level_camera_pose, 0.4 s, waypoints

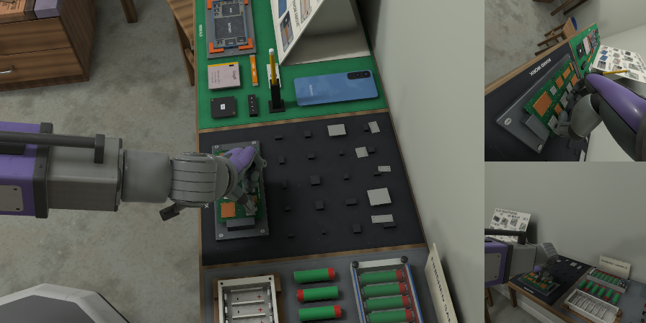R -68 882 573, 48 88 -5, -10 11 99, 8, tips 18 28 104, 18 66 103, 7 36 86, -9 31 77, -18 32 67. Base. Camera 908, -8 81 59, 99 10 0
R483721393548588495490511599008t500500500i500500500m500500500r500500500l500500500 B500500500

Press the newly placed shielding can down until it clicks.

R483723393548588495490512599010i499503504l500501503
